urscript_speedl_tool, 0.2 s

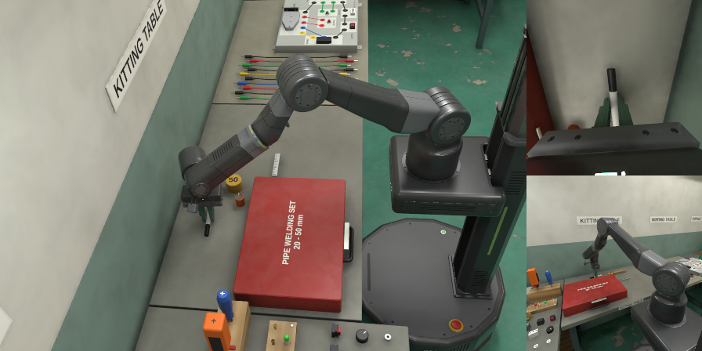R -269 1176 971, 0 100 0, -100 0 4, 12. Base. Camera 1191, -7 72 69, 100 9 0

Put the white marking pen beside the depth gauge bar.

speedl(in_tool([-0.001, 0.000, -0.010, 0.00, 0.00, 0.00]), a=5)
rq_move(238)
set_base([0.000, 0.000, 0.00])
